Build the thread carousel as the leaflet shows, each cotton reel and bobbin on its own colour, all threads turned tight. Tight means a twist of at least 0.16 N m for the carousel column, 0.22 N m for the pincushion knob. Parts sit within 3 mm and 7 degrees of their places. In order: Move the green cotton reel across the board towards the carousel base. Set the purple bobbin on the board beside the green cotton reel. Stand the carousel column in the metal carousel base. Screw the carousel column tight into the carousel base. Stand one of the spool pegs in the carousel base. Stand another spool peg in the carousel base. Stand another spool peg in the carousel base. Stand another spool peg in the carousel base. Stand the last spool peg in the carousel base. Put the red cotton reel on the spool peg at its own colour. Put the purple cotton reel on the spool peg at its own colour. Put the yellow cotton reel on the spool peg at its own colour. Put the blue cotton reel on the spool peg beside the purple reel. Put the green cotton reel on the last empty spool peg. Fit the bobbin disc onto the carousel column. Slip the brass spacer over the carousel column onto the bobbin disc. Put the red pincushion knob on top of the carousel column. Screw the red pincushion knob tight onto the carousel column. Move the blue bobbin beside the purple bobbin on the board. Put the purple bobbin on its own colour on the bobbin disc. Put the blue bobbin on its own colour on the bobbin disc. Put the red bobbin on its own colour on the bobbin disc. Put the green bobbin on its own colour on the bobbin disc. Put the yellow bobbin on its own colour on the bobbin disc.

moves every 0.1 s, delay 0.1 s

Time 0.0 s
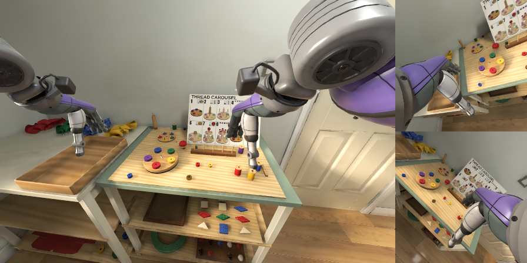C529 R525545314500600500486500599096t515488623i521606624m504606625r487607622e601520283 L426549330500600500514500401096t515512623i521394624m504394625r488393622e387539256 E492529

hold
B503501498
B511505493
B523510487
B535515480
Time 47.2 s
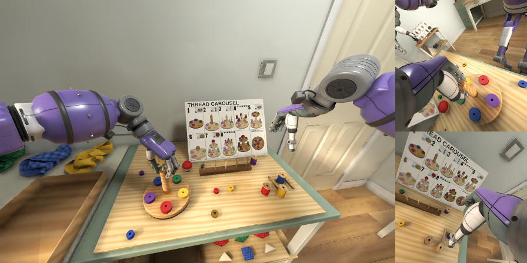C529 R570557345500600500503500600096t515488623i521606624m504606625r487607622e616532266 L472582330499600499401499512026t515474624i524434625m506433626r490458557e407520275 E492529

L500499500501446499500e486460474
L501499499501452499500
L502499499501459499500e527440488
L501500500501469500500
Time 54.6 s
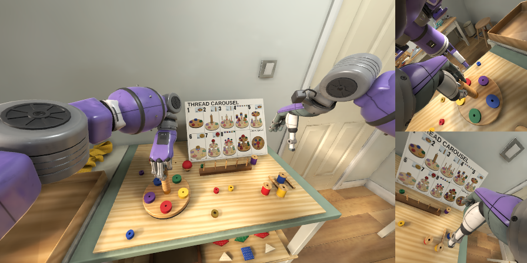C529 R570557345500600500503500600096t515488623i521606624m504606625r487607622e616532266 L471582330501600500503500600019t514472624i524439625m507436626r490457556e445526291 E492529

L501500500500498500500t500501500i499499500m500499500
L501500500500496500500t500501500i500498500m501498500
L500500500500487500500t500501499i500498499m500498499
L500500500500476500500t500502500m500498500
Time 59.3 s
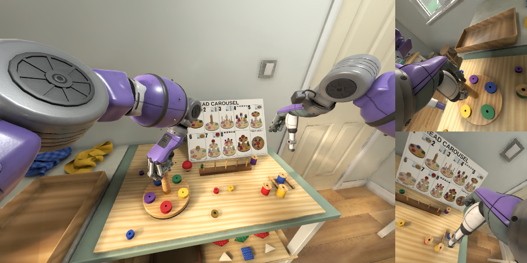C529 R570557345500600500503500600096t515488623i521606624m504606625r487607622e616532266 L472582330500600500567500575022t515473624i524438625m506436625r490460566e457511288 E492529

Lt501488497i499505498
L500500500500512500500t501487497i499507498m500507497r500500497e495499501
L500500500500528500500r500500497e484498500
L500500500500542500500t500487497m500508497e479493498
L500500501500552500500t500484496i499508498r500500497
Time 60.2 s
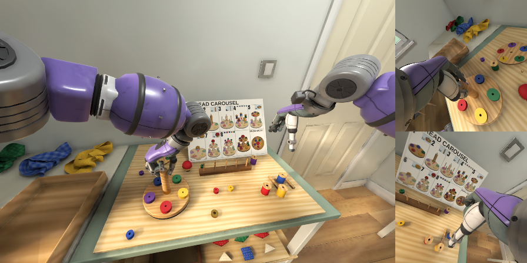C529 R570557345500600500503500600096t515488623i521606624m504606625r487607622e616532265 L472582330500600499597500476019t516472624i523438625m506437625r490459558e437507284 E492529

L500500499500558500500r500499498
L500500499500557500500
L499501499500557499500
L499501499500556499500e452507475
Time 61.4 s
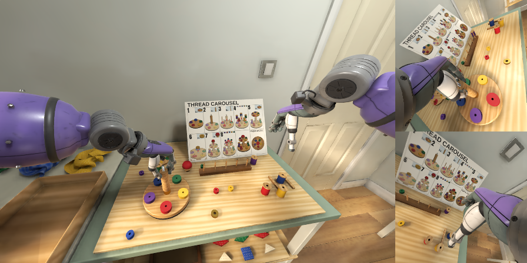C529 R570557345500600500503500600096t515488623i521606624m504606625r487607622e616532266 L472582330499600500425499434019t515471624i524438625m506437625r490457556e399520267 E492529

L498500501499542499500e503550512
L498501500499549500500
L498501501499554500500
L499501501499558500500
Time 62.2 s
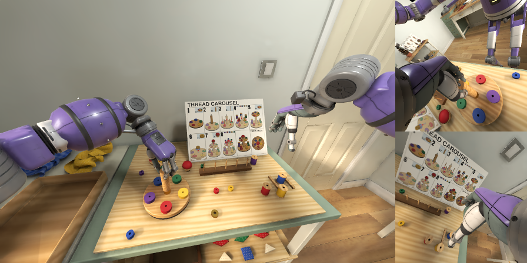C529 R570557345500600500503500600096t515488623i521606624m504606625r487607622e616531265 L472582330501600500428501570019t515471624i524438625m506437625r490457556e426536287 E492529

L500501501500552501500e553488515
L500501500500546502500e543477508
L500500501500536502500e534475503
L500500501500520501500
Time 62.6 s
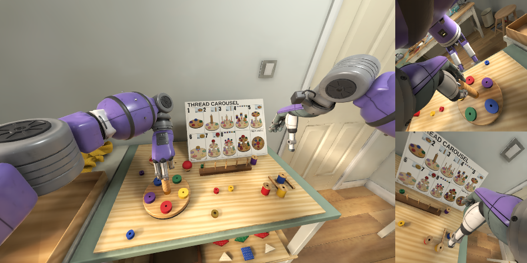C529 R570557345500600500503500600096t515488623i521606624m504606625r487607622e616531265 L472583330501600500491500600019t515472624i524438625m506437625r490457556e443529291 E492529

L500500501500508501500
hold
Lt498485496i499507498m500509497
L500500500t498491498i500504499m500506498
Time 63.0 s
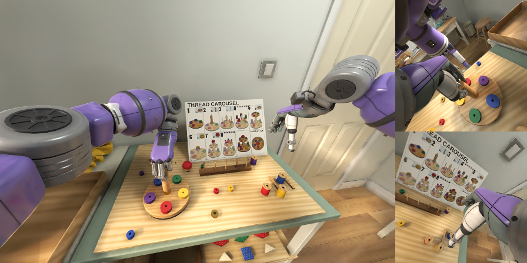C529 R570558345500600500503500600096t515488623i521606624m504606625r487607622e617531265 L472583330501600499503501600019t515472624i524438625m506437625r490457556e445528291 E492529

Lt500497499i500501499m500502499
L500500500500499500500t501500500i500499500m500500499
L500500500500497500500t501501500m500499500
L500500500500493500500t500501500i499498500m500498500
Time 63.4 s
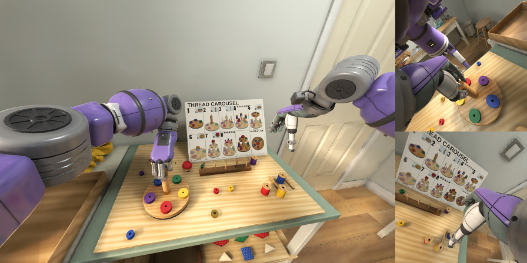C529 R570558345500600500503500600096t515488623i521606624m504606625r487607622e616531265 L472583330500600500502500600022t515473624i524437625m506435625r490457556e445528291 E492529

L500500500500483500500t500501500e491497499
L500500500500471500500
L500500500500458500500
L499500500500449500500e452496488
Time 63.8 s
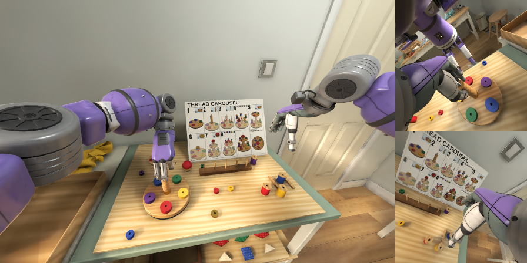C529 R570557345500600500503500600096t515488623i521606624m504606625r487607622e616531265 L472582330500600500471500596025t515474624i523435625m506434625r490457556e436527289 E492529

L499500500500444500500t500499500
L500499500500442499500
L500499500500441499500
L500499500500441499500i501501500
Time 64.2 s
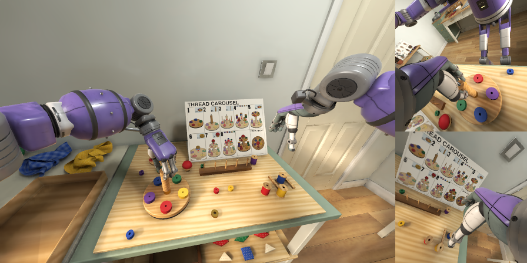C529 R570557345500600500503500600096t515488623i521606624m504606625r487607622e616531265 L472582330499600500410499544024t515474624i523435625m506433625r490457556e414524280 E492529

L500499500501443499500e461478467
L500499500501444499500
L500499500501450499500
L501500500501456499500i499502500e509449484
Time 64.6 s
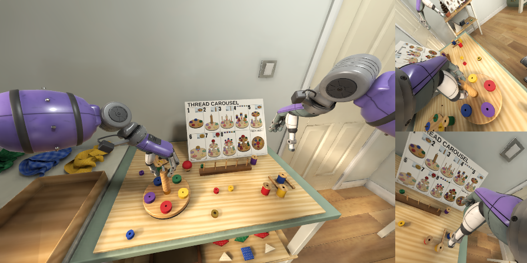C529 R570557345500600500503500600096t515488623i521606624m504606625r487607622e616531266 L472582330499600499406499465024t515473624i524435625m506433625r490457556e403513269 E492529

L501500500501461500500
L500499500500469500500
L499499500500476500500i499501499e532463496
L499499500500479500500e519480497
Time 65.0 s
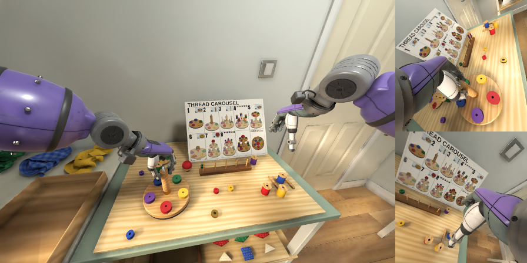C529 R570558345500600500503500600096t515488623i521606624m504606625r487607622e616531266 L472583330500600499436499424024t515474624i524435626m506434625r490457556e416492266 E492529

L500500500500480500500e511490499
L500500500500481500500e504498501
L500500500500476500500e495508504
L500500501500461500500i500503500e490521511
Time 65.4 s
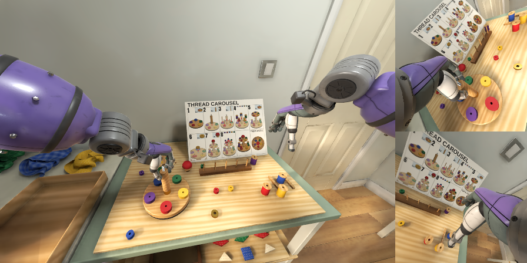C529 R570558345500600500503500600096t515488623i521606624m504606625r487607622e616531265 L472583330500600499459499409024t515473624i523435625m506434625r490457556e417491266 E492529

L500500501500448500500e496530520
L500500501501444500500e507535527
L500500501500442500500i500502499e518537531
L500500500500442500500
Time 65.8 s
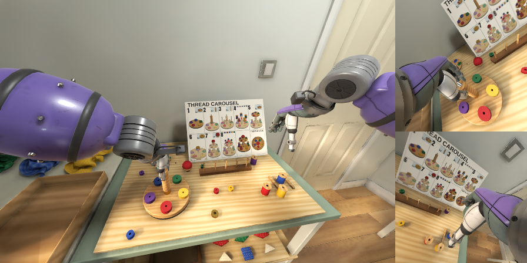C529 R570558345500600500503500600096t515488623i521606624m504606625r487607622e616531265 L472582330501600500530500405024t515474624i523436625m506434625r490457556e419504276 E492529

L500501499499441501500
L501500500499442501500t501498499
L501501500499442501500e541512517
L500501500499442501500i500499500e538512513
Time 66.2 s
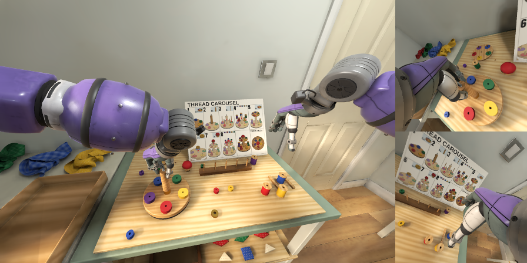C529 R570557345500600500503500600096t515488623i521606624m504606625r487607622e616531266 L472582330501600500587499451025t514475624i524437625m506434625r490457556e431509283 E492529

L500501499499442501500
L500501499500443500500t501497500e529515509
L500500500500445500500e526513507
L500500500500455501500e529498501
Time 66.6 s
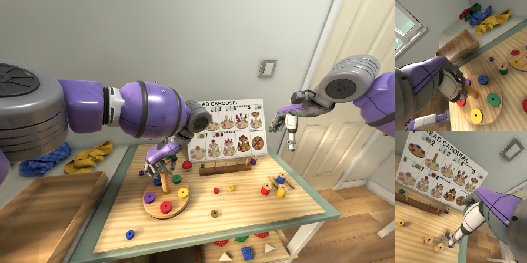C529 R570557345500600500503500600096t515488623i521606624m504606625r487607622e616531265 L472582330500600500591500542024t515474624i524436625m506434625r490457556e448516289 E492529

L500501499499468500500e531486496
L500498501501482500500t500497499e524486496
L500498501501493500500
hold
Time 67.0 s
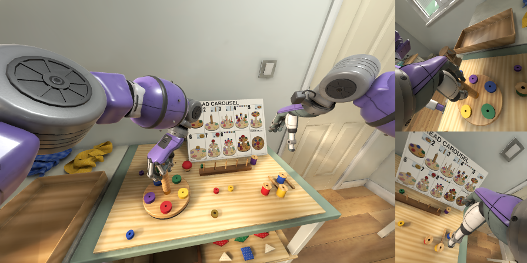C529 R570557345500600500503500600096t515488623i521606624m504606625r487607622e616531265 L472582330500600500567500574023t515473624i524436625m506434625r490457556e457512288 E492529

Li500500501
Lt500501501m501503500r500503510
Lt500502501i500503501m501505500
Li500505500m500505500
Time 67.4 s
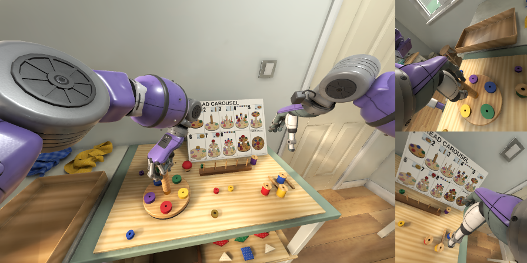C529 R570557345500600500503500600096t515488623i521606624m504606625r487607622e616531265 L472582330500600500567500574024t515474624i524435626m506435625r490459562e457512288 E492529

Li500506500m500499500
Lt500495499i500503499m500503499
Lt501487497i499506497m500506497r500500498
Lt502480494i498510496m499510496r500500497
Lt501485496i498509497m499508497r500500497
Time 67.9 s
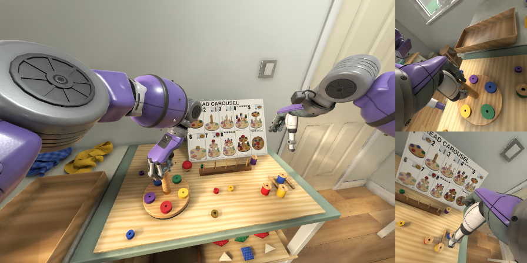C529 R570557345500600500503500600096t515488623i521606624m504606625r487607622e616531265 L472582330500600500567500574020t515472624i524439625m506437625r490459564e457512288 E492529

L500500500500502500500r500500497
L500500500500516500500r500500497e492498500
L500500500500532500500r500500497e481498500
L500500500500546499500m500508497r500499497
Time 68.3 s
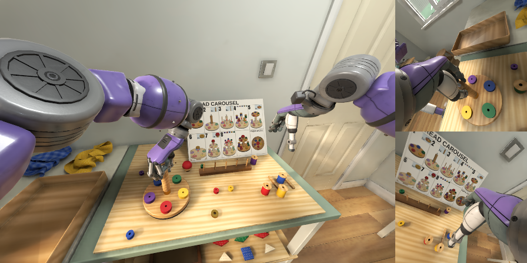C529 R570557345500600500503500600096t515488623i521606624m504606625r487607622e616531265 L471582330500600500582500557019t516472624i524439625m506437625r490459560e453511288 E492529

L500500500500553499500t500483495i499509497m500509497r500499497e477483493
L501500500500557500500t501481494i498510496m500510496e469488493
L501500499500558500500t501480494r500499498e458499494
L500501499500557500500i498510497e453505493
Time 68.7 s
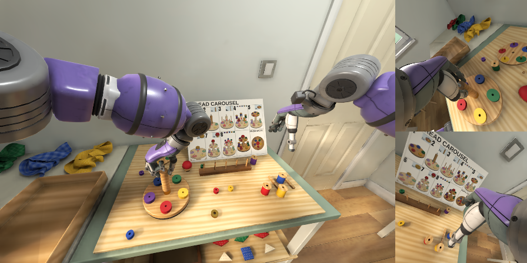C529 R570558345500600500503500600096t515488623i521606624m504606625r487607622e616531265 L472582330500600500598500480019t516472624i524439625m506438625r490458557e440507285 E492529

L500500499500557500500t500480494r500499499
L500500499500557499500
L500500499500556499500e453498479
L499500499500557499500
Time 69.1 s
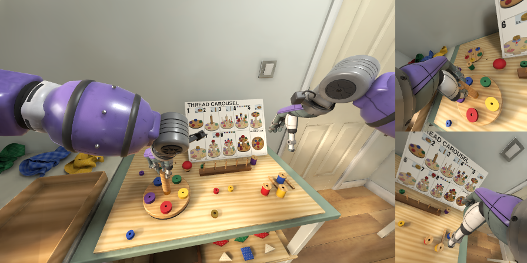C529 R570558345500600500503500600096t515488623i521606624m504606625r487607622e616531265 L472583330500600500551500414019t516472624i524439625m506437625r490457556e421507279 E492529

L499501499500557500500e454505474
L499501499500554500500
L499501499499550499500
L498501499499546499500e477508484
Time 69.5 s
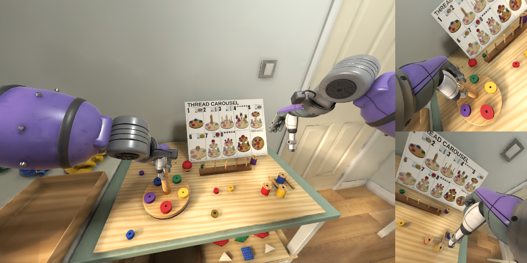C529 R570557345500600500503500600096t515488623i521606624m504606625r487607622e616531265 L472582330499600500475500403019t516471624i524439626m506437625r490457556e405510269 E492529

L498501499499540499500t499481494i498511496m500511495
L498501500499536499500
L498501500499536499500e488530500
L498500500500538499500e489545504
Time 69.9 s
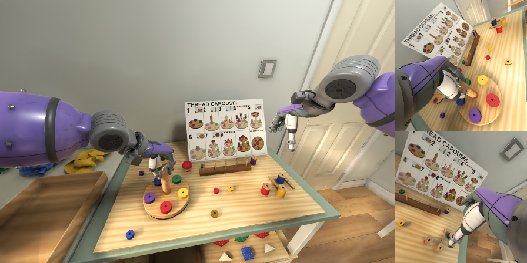C529 R570558345500600500503500600096t515488623i521606624m504606625r487607622e616531265 L472583330499600500427499432019t515471624i524439625m506437625r490457556e399516267 E492529

L498500500499539499500e496551508
L498500501499543499500e507546514
L498501501499550500500
L498501501499556500500
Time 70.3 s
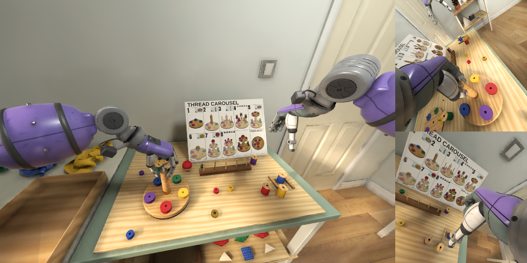C529 R570557345500600500503500600096t515488623i521606624m504606625r487607622e616531266 L472583330499600501401499489019t515471624i524439625m506437625r490457556e402534273 E492529

L498501501499557500500
L499501501498557500500e552502532
L499501501498559500500e559494530
L499500501499559500500
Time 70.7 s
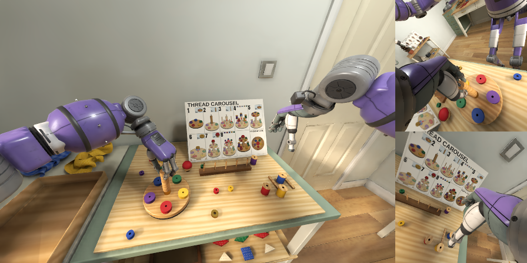C529 R570558345500600500503500600096t515488623i521606624m504606625r487607622e616531266 L472583330500600500418500558019t515471624i524439625m506437625r490457556e416537282 E492529

L500501501500559500500e559493519
L500501500499552501500e551484512
L500500500499543502500e542476507
L500500501499529501500e528481502
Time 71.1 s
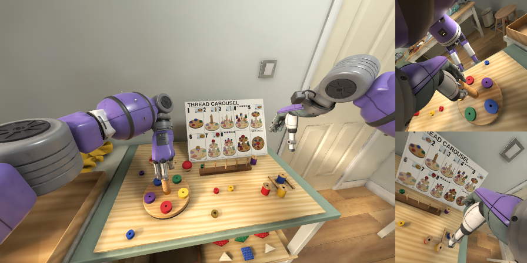C529 R570557345500600500503500600096t515488623i521606624m504606625r487607622e616531265 L472583330501600500484500599019t515471624i524439625m506437625r490457556e438532290 E492529

L500500500500514501500
L500500500t500483495i498509497m500511496
Lt500485496i498508498m500509497
Lt500487497i498507498
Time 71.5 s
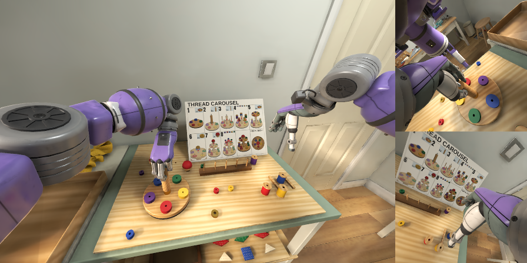C529 R570557345500600500503500600096t515488623i521606624m504606625r487607622e616531265 L471582330500600500503500600019t514472624i524439625m506437625r490457556e445527291 E492529

Lt500493498i499504499m500505498
L500500500500499500500t500499500i500500499m500500499
L500500500500498500500t500501500i500499500m500499500
L500500500500496500500t500501500i500499500m500498500
L500500500500489500500t500501500i500498500m500498500
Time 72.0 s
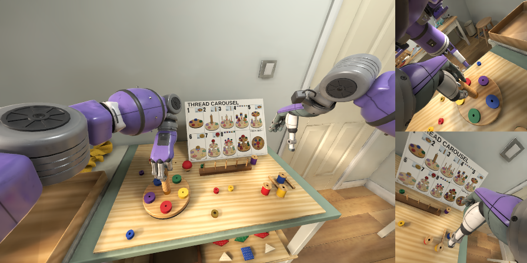C529 R570557345500600500503500600096t515488623i521606624m504606625r487607622e616531265 L471582330500600500500500600023t514474624i524437626m506435625r490457556e445527291 E492529

L500500500500478500500t500501500
L500500500500465499500e473497495
L500501500500452500500
L499500500500444500500t500499500
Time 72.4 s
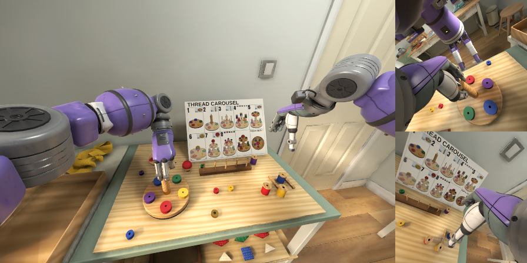C529 R570557345500600500503500600096t515488623i521606624m504606625r487607622e616531265 L472583330499600500453499588025t514475624i524435625m506433625r490457556e434527289 E492529

L500500499500443499500
L500499500500442499500
L500499500500443499500
L500499500501443499500e456482467
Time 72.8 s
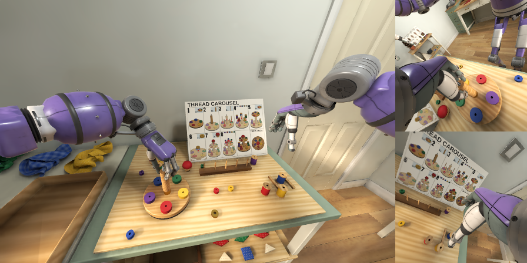C529 R570557345500600500503500600096t515488623i521606624m504606625r487607622e616531265 L472583330499600499403499525025t514474624i524435625m506433625r490457556e411525279 E492529

L500499500501442499500
L500499500501446499500e483462474
L501500500501452499500
L501500500501458499500e520443488
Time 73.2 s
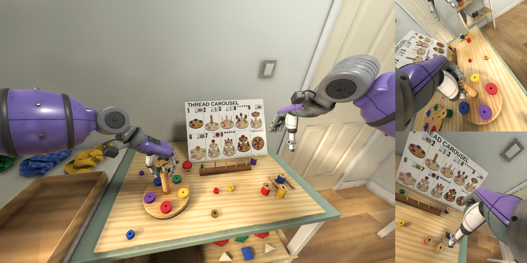C529 R570557345500600500503500600096t515488623i521606624m504606625r487607622e617531265 L472583330499600499413499450025t514474624i525435626m506433625r490457556e404510268 E492529

L501500499500466499500
L499499500500474500500e537452495
L499500499500478500500e528470497
L499500499500480500500e516485498
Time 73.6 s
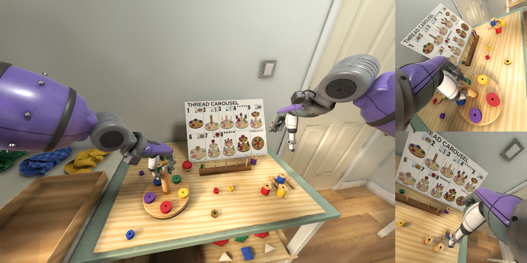C529 R570558345500600500503500600096t515488623i521606624m504606625r487607622e616531265 L472583330500600500441500419025t514474624i524435625m506433625r490457556e416491266 E492529

L500500500500480500500e507494500
L500500501500480500500e499503502
L500500501500469500500e491515507
L500500501500454500500e492526515
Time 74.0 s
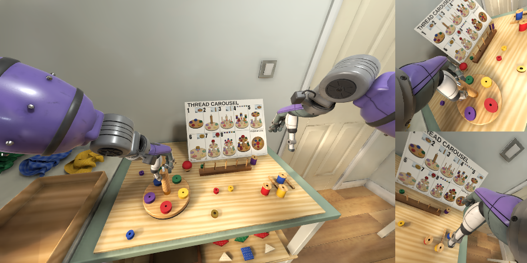C529 R570558345500600500503500600096t515488623i521606624m504606625r487607622e616531265 L472583330500600499465499407025t514474624i525435626m506433625r490457556e418490266 E492529

L500499502501445500500e501533524
L500500501500443500500e512538530
L500500500500441501500e526534532
L500501500499442501500
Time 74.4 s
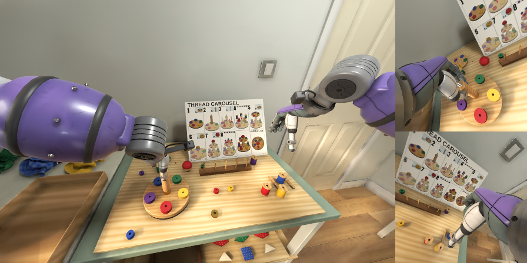C529 R570558345500600500503500600096t515488623i521606624m504606625r487607622e616531265 L472583330501600500551500414025t514475624i524435625m506433625r490457556e421506278 E492529

L501501500499442500500t501499499
L501500499499442500500e543511519
L501501499499443501500e542508514
L501501500499442501500
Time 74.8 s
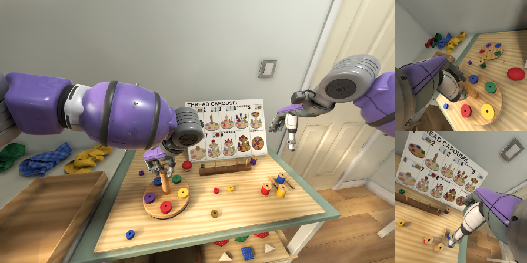C529 R570558345500600500503500600096t515488623i521606624m504606625r487607622e616531265 L472583330501600500598499481026t514475624i524435625m506433625r490457556e437511286 E492529

L500501500499443500500t501498500e530517510
L500500499499442500500e528513507
L500500499500450501500t500499500e524506503
L500501499500463501500e529491499
